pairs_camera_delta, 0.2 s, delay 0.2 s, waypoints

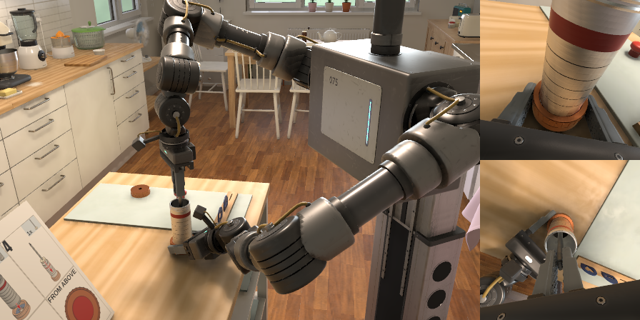R -150 73 1129, 2 91 41, -45 -36 82, 9. L -148 215 1193, -70 17 69, 62 -33 71, 65. Base. Camera 696, -2 -91 -41

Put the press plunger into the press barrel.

R: position x=+0 y=+15 z=+7 rotation rx=-0.2 ry=+0.0 rz=+0.0 grip=-2 | L: position x=+0 y=-1 z=+0 grip=-10 | base forward=+0 left=+0 turn_left=+0.0
